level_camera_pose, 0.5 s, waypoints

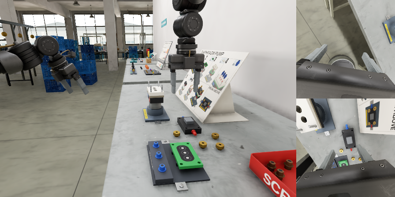R 126 152 598, 0 100 0, 99 0 10, 68. L -310 186 735, 32 91 27, 81 -11 -58, 110. Base. Camera 298, -1 29 96, 100 2 0
R531538399500600500599500510068 L422546434532591527581489442110 B500500500

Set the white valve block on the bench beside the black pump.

R508534427500600500599500511068 L422547434
